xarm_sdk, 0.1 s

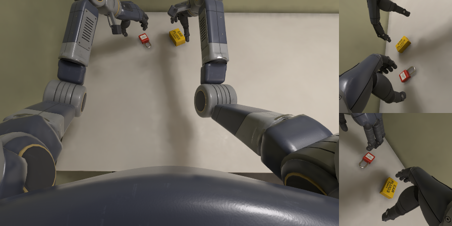R 664 -45 111, 0 0 -100, 89 47 0, 96, tips 15 -11 123, 21 105 124, 4 105 125, -13 106 122, -28 104 103. L 659 144 111, 23 12 -97, -47 88 0, 66, tips 15 -6 124, 21 -87 125, 4 -87 125, -13 -88 122, -27 -90 109. Base. Head 0 69. Camera 90 1 632, 36 0 -93, 0 -100 0
right.set_servo_cartesian([664.1, -45.0, 111.1, 179.8, 0.3, 117.7])
right.set_gripper_position(850)
right.move_thumb(14.8, -11.1, 123.2)
right.move_index(21.4, 104.6, 124.4)
right.move_middle(3.6, 105.0, 125.1)
right.move_ring(-12.9, 105.5, 122.0)
right.move_little(-28.1, 103.8, 102.6)
left.set_servo_cartesian([658.9, 143.8, 110.7, -179.7, 14.8, -151.8])
left.set_gripper_position(584)
left.move_thumb(14.8, -6.4, 124.1)
left.move_index(21.0, -87.4, 125.0)
left.move_middle(3.6, -87.3, 125.2)
left.move_ring(-12.7, -87.9, 121.7)
left.move_little(-27.5, -89.6, 109.1)
base.move(0.0, 0.0, 0.0)
head.move(-0.1, 68.7)

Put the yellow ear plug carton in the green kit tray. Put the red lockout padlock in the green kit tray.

right.set_servo_cartesian([675.6, -41.9, 103.8, 179.2, 0.0, 117.2])
right.move_thumb(14.9, -11.2, 123.1)
right.move_index(21.3, 104.7, 124.3)
right.move_middle(3.6, 104.9, 124.7)
right.move_ring(-12.9, 105.2, 122.0)
right.move_little(-28.1, 103.9, 102.6)
left.set_servo_cartesian([670.5, 137.6, 102.1, -179.9, 15.8, -152.1])
left.set_gripper_position(586)
left.move_thumb(14.8, -6.6, 124.1)
left.move_index(20.5, -87.3, 125.0)
left.move_middle(3.7, -87.0, 125.2)
left.move_ring(-12.6, -87.6, 121.7)
left.move_little(-27.9, -89.0, 109.1)
base.move(0.0, 0.1, 0.0)
